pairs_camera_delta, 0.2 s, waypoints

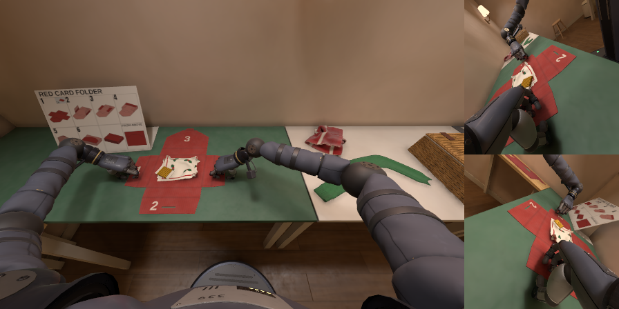R -42 107 683, -12 66 74, -99 -8 -9, 14, tips 17 27 105, 18 67 107, 6 44 74, -10 40 66, -21 39 60. L -444 106 683, 12 65 75, -99 8 9, 13, tips 17 -27 106, 18 -67 108, 6 -44 74, -10 -40 66, -21 -39 59. Base. Camera 580, 0 -66 -75

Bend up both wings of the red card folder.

R: position x=-6 y=+1 z=+1 rotation rx=-0.1 ry=+0.0 rz=+0.1 grip=+1 thumb thumb_x=+0 thumb_y=+0 thumb_z=+1 index index_x=+0 index_y=+0 index_z=+0 middle middle_x=+0 middle_y=+0 middle_z=-1 ring ring_x=+0 ring_y=+0 ring_z=+0 little little_x=+0 little_y=+0 little_z=+0 | L: position x=+6 y=+1 z=+1 rotation rx=-0.2 ry=+0.1 rz=+0.0 grip=+1 thumb thumb_x=+0 thumb_y=+0 thumb_z=+1 index index_x=+0 index_y=+0 index_z=+0 middle middle_x=+0 middle_y=+0 middle_z=+0 ring ring_x=+0 ring_y=+0 ring_z=+0 little little_x=+0 little_y=+0 little_z=+0 | base forward=+0 left=+0 turn_left=+0.0
